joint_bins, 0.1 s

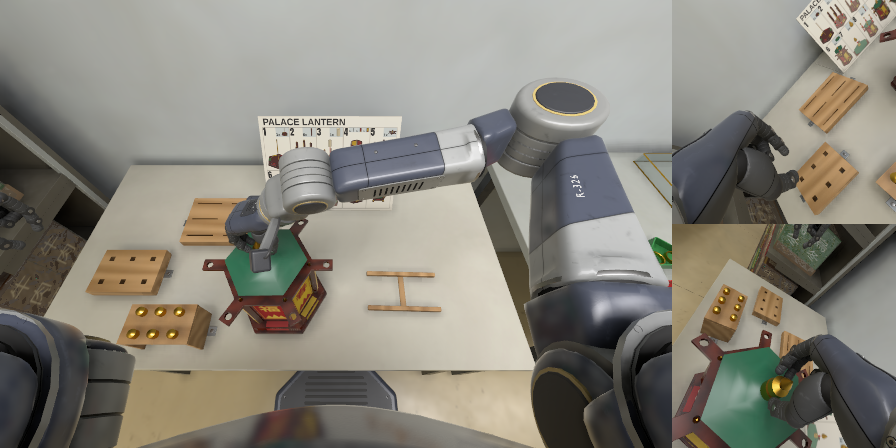R joints 5 92 -97 102 72 -50 30, 343 151 289, 0 0 -100, 28 96 0, 31, tips 15 24 124, 23 69 126, 6 69 125, -10 40 63, -21 39 57. L joints 99 63 -49 83 81 -96 -43, 344 562 333, 0 1 -100, -96 26 0, 11, tips 15 -28 125, 15 -66 126, 6 -43 74, -10 -40 66, -21 -39 60. Torso joints 681. Base. Head 0 57. Camera 103 3 748, 54 0 -84, 0 -100 0

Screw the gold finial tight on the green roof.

128 128 128 128 128 128 128 81 128 128 128 128 128 128 128 128 128 128 128 129 128 128 128 128 128 128 128 128 128 128 28 128 128 128 128 128 128 128 128 128 128 128 128 128 128 128 128 128 128 128 128 128
